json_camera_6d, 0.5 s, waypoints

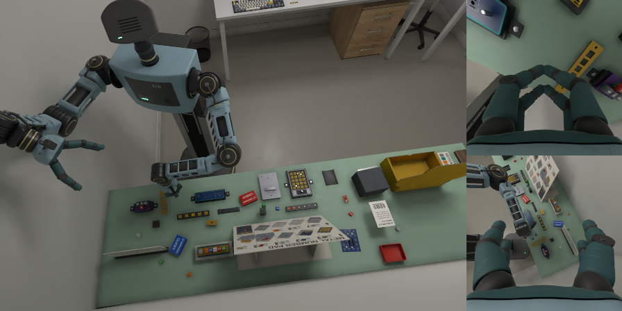R -434 32 749, 67 47 57, -29 88 -38, 112, tips 19 -66 131, 19 66 131, -19 66 131, -19 -66 131. L -293 171 1243, 6 45 89, -79 57 -23, 0, tips 19 5 130, 19 -6 131, -19 -5 131, -19 5 131. Base. Camera 2055, -6 -45 -89
{"right": {"position": [-0.434, 0.032, 0.749], "rotation": [0.682, -0.090, -0.725, -0.289, 0.879, -0.380], "gripper": 0.112, "thumb": [0.019, -0.066, 0.131], "index": [0.019, 0.066, 0.131], "middle": [-0.019, 0.066, 0.131], "ring": [-0.019, -0.066, 0.131]}, "left": {"position": [-0.293, 0.171, 1.243], "rotation": [0.612, 0.688, -0.390, -0.788, 0.569, -0.234], "gripper": 0.000, "thumb": [0.019, 0.005, 0.130], "index": [0.019, -0.006, 0.131], "middle": [-0.019, -0.005, 0.131], "ring": [-0.019, 0.005, 0.131]}, "base": [0.000, 0.000, 0.000]}

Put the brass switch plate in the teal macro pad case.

{"right": {"position": [-0.434, 0.032, 0.749], "rotation": [0.682, -0.090, -0.726, -0.289, 0.878, -0.381], "gripper": 0.112, "thumb": [0.019, -0.066, 0.131], "index": [0.019, 0.066, 0.131], "middle": [-0.019, 0.066, 0.131], "ring": [-0.019, -0.066, 0.131]}, "left": {"position": [-0.293, 0.171, 1.243], "rotation": [0.612, 0.688, -0.390, -0.789, 0.569, -0.234], "gripper": 0.112, "thumb": [0.019, 0.067, 0.131], "index": [0.019, -0.067, 0.131], "middle": [-0.019, -0.067, 0.131], "ring": [-0.019, 0.067, 0.131]}, "base": [0.000, 0.000, 0.000]}
